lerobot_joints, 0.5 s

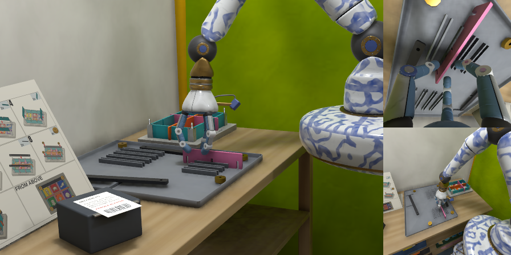R joints -3 38 22 113 -9 28 -61, 452 192 849, 0 18 -98, 1 98 18, 36, tips 0 -26 146, 23 13 147, -22 13 147. Torso joints 538. Base. Camera -255 1605 1286, 44 -87 -24, -89 -45 -4
{"j1.pos": -3.3, "j2.pos": 37.8, "j3.pos": 22.1, "j4.pos": 113.0, "j5.pos": -8.6, "j6.pos": 28.5, "j7.pos": -61.3, "grip.pos": 25, "thumb_x.pos": 0.0, "thumb_y.pos": -25.8, "thumb_z.pos": 146.2, "index_x.pos": 22.6, "index_y.pos": 12.9, "index_z.pos": 146.9, "middle_x.pos": -22.3, "middle_y.pos": 13.1, "middle_z.pos": 146.6, "t1.pos": 537.8, "forward.pos": 0.0, "left.pos": 0.0, "turn_left.pos": 0.0}

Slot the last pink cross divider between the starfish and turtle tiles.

{"j1.pos": -3.3, "j2.pos": 38.7, "j3.pos": 21.7, "j4.pos": 113.2, "j5.pos": -9.0, "j6.pos": 27.3, "j7.pos": -61.4, "grip.pos": 24, "thumb_x.pos": 0.0, "thumb_y.pos": -22.8, "thumb_z.pos": 147.2, "index_x.pos": 19.7, "index_y.pos": 11.5, "index_z.pos": 146.9, "middle_x.pos": -20.0, "middle_y.pos": 11.6, "middle_z.pos": 146.6, "t1.pos": 537.9, "forward.pos": 0.1, "left.pos": 0.2, "turn_left.pos": 0.0}
